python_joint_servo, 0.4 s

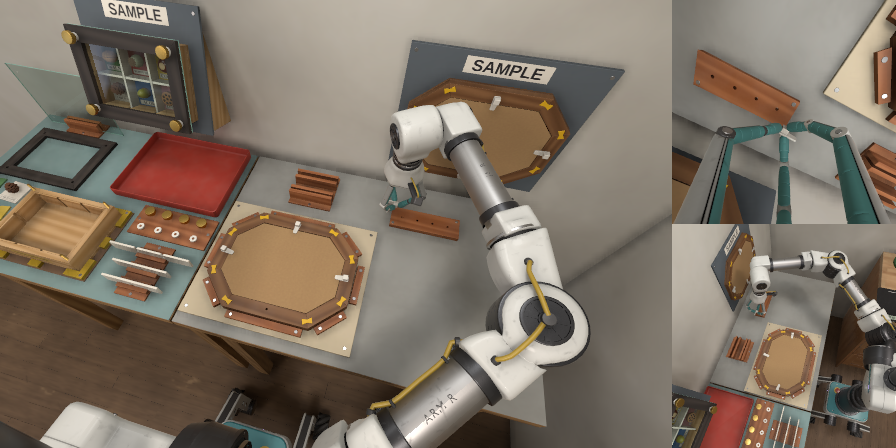R joints 125 46 -104 75 -83 86 121, 722 -265 901, 20 -2 -98, 5 100 -1, 10, tips 0 -10 199, 10 6 199, -11 6 199. Torso joints 174. Base. Camera 186 -238 1583, 53 13 -84, 25 -97 1
arm.servo_j([2.189, 0.797, -1.818, 1.317, -1.444, 1.496, 2.117])
arm.gripper.move(0.010)
arm.move_thumb(0.000, -0.010, 0.199)
arm.move_index(0.010, 0.006, 0.199)
arm.move_middle(-0.011, 0.006, 0.199)
torso.move(0.174)
base.move(0.000, 0.000, 0.000)

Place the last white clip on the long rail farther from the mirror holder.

arm.servo_j([2.287, 0.965, -1.892, 1.478, -1.486, 1.591, 2.617])
arm.gripper.move(0.000)
arm.move_thumb(0.000, -0.005, 0.197)
arm.move_index(0.001, 0.002, 0.196)
arm.move_middle(-0.001, 0.001, 0.195)
